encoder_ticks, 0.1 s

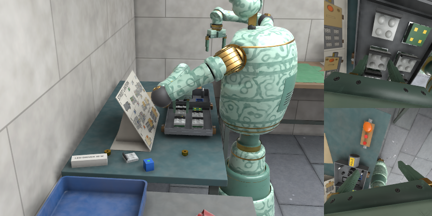R joints 127 71 -113 105 -117 117 -157, 420 -398 309, 1 0 -100, -50 -87 -1, 110. L joints 58 40 -74 126 104 -121 62, 332 143 95, 0 0 -100, -87 -50 1, 55. Torso joints 394. Base. Camera -519 1526 792, 53 -75 -39, -82 -57 0
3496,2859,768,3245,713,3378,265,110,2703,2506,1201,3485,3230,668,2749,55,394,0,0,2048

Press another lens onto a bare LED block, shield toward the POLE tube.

3496,2859,768,3245,713,3378,265,110,2702,2507,1201,3486,3230,668,2749,45,394,0,0,2048
